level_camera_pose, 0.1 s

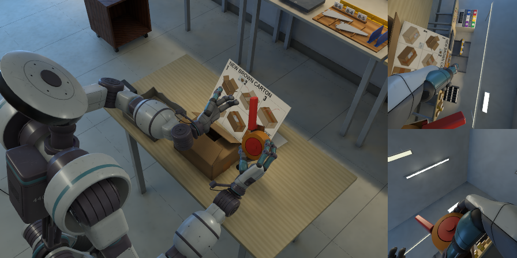R 228 1201 951, 22 -23 95, 74 -60 -32, 109, tips 20 -17 151, 29 113 155, 6 114 155. L 147 1098 1094, 86 -50 4, -23 -47 -85, 0, tips 83 -118 98, 33 -100 130, 7 -105 137. Base. Camera 1483, -1 75 66, 100 1 0
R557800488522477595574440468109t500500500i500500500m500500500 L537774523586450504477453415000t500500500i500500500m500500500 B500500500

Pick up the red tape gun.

R554796491517468593569437465094t501537507i500474499m500483499 Lt501500501
